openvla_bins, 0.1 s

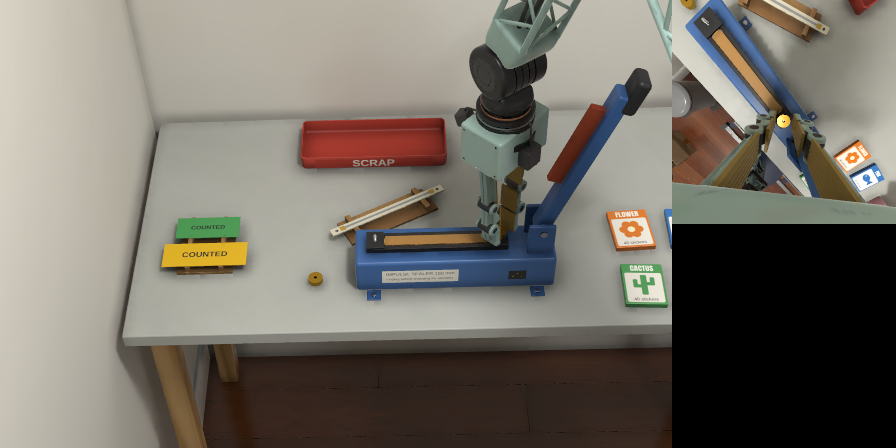R 275 -1 1877, 7 69 72, 71 -54 45, 33. Base. Camera 1486, -5 -69 -72

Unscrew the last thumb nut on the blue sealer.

128 128 128 128 128 128 32 128 128 128
